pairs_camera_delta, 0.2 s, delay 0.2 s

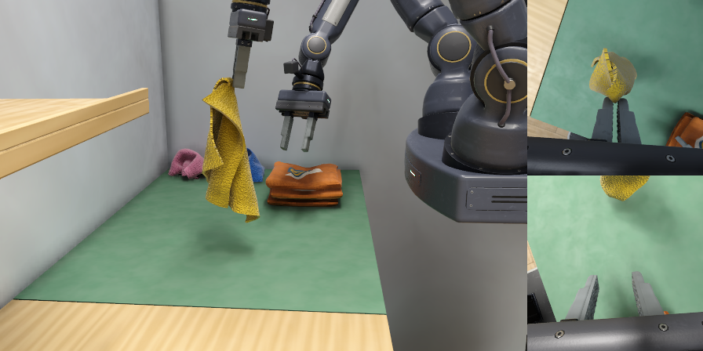R 68 -67 1214, -21 95 -21, -89 -10 44, 39. L -45 -170 996, -15 96 22, -19 -25 95, 5. Base. Camera 1192, -2 -97 -25

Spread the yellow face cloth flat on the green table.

R: position x=-12 y=+1 z=-19 rotation rx=-0.7 ry=-3.9 rz=-1.2 grip=+3 | L: position x=-6 y=+4 z=-2 rotation rx=-0.1 ry=-14.0 rz=-3.3 grip=+2 | base forward=+0 left=+0 turn_left=+0.0
